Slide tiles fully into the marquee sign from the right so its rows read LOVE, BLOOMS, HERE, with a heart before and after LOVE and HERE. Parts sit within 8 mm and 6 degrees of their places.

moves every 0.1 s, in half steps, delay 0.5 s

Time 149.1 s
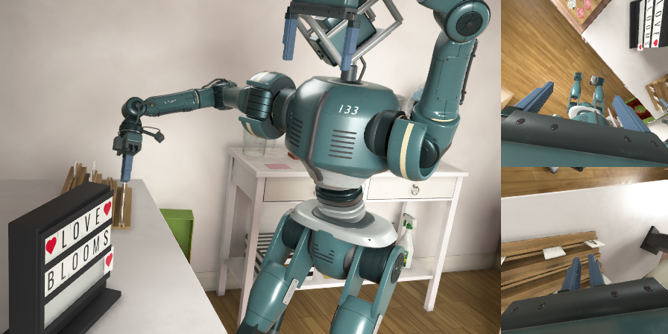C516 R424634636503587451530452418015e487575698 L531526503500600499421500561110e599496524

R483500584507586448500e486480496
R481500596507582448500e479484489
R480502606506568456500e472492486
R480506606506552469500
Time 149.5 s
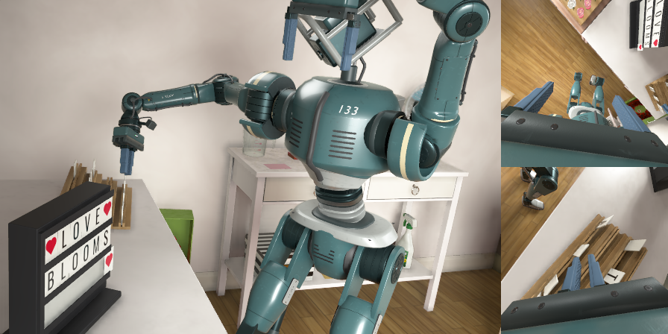C516 R421634652506587451457458420015e488571699 L531526503500600499421500561110e599496524

R483510584504530482500
R488512559503512492500
R494512531
R496510514
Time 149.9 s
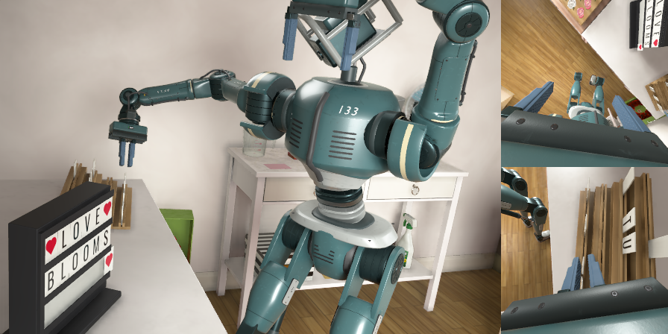C516 R417634671508586450408487462015e486567698 L531525503500600499421500561110e599496524

hold
R500504502
hold
hold
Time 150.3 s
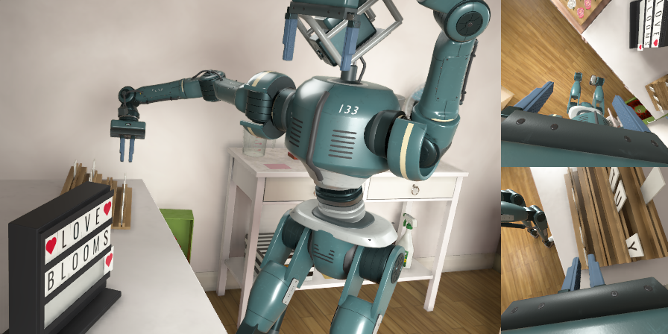C516 R414636687509586451402500481015e478568694 L531526503500600499421500561110e599496524

hold
R500516500
R500534502
R500544502
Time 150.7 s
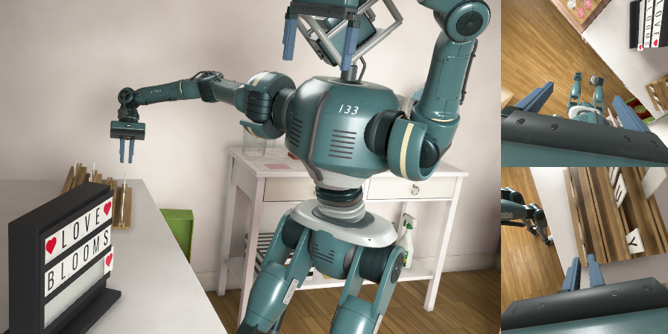C516 R413637688509587451402500480015e477568693 L531526503500600499421500561110e599496524

R500546502500498500500
R500542500
R500534500
R500520502
hold
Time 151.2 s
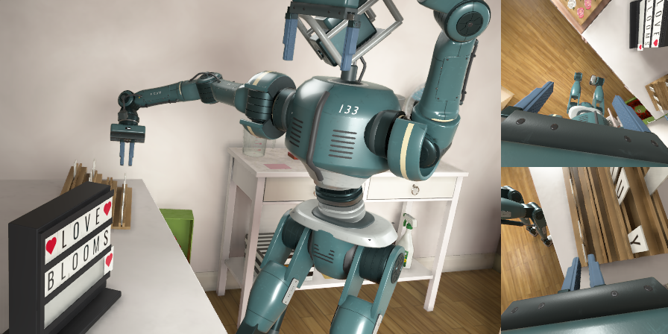C516 R413641689509587451402499480015e476570693 L531526503500600499421500561110e599496524

R500500500
hold
R500500500500500498485
hold
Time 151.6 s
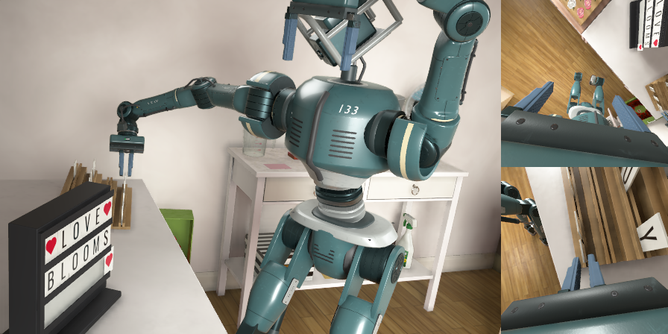C516 R413649689510587451402499479015e473574690 L531526503500600499421500561110e599496524

hold
hold
R500496500
R500484500
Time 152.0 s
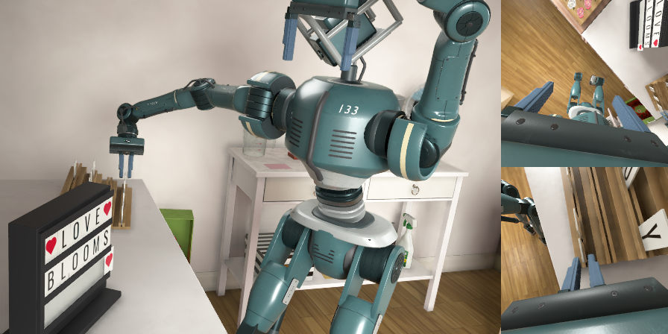C516 R413650689510587451402499479015e473574690 L531526503500600499421500561110e599496524

R500466500
R500438500500500502500e522474517
R503416494497494504500e532470520
R510406471496478514500e545468528
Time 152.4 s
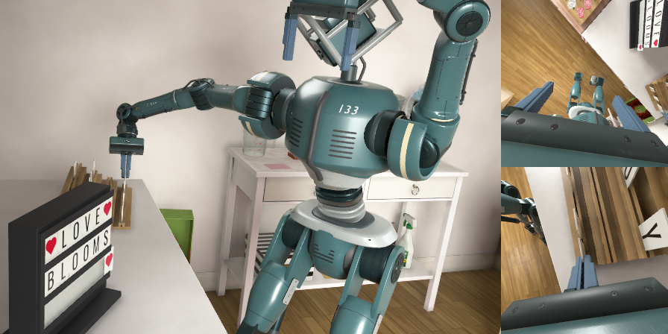C516 R413650689510587451402500479002e472574690 L531526503500600499421500561110e599496524

R514412439493458525500
R520440414491436539500
R523474402487422549500
R521494406487416555500e538522515
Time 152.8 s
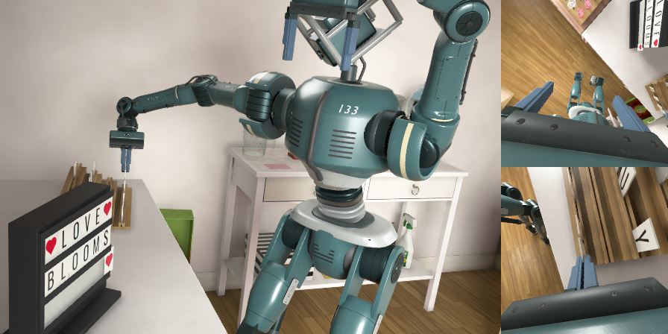C516 R413643689510587451402500479002e475571692 L531526503500600499421500561110e599496524

R520500414488412557500e529532510 Le500500500
R519500420490412559500e525532507
R517500422490414559500e520528505
R518502424490416557500e514532502
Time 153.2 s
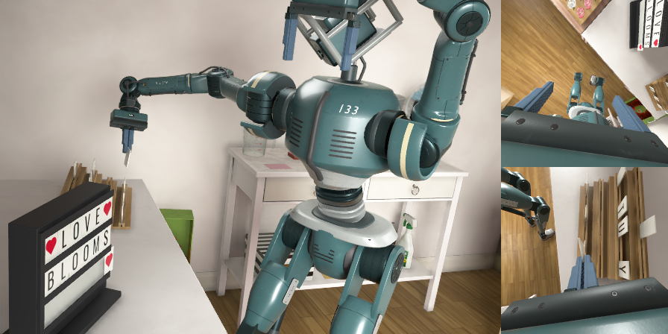C516 R416626678509587451414482453002e485565697 L531526503500600499421500561110e599496524

R519500422492414557500e506532499
R517500422494414560500e504526499
R517500422494414562500e501528496
R518500424494416560500e495528493
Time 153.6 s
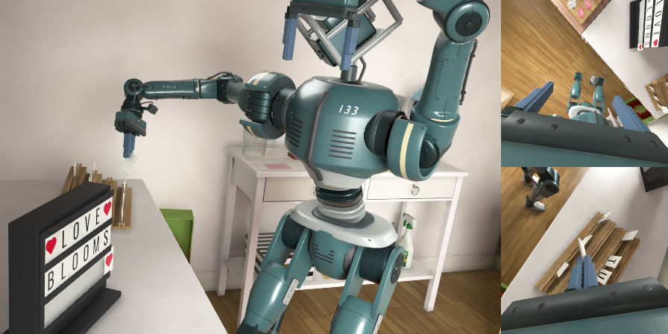C516 R420625659505585448472451417002e491570700 L531525503500600499421500561110e599496524

R518500424496416560500e493526493
R517500422498416562500e487520492
R517500422497418564500e487516492
R519502422497418564500e481514489
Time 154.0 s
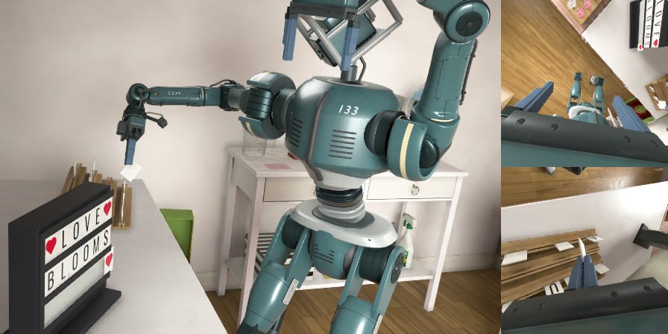C516 R424625642502584446546451426002e493576700 L531526503500600499421500561110e599496524

R518502424499416564500e476514487
R516504423502418563500e470508486
R516506423501420565500e468502486
R519508422501418565500e464498485
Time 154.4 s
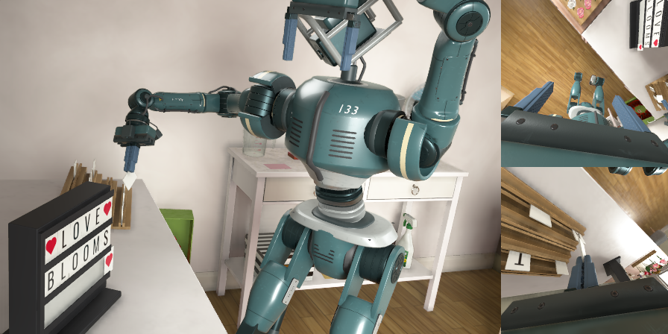C516 R428625626499583444595483473002e491581698 L531526503500600499421500561110e599496524

R518510424503420565500e458496480
R516512423503420567500
R516514425505420567500
R516514425505422567500
